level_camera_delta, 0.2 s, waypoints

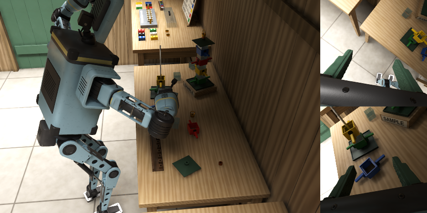R 36 1045 1465, 7 56 82, 96 18 -21, 72. L -344 746 1886, 39 90 21, 50 -1 -87, 80. Base. Camera 1968, -1 61 79, 100 1 0

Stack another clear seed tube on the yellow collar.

R514512449495503495500 L500500500 B500500500
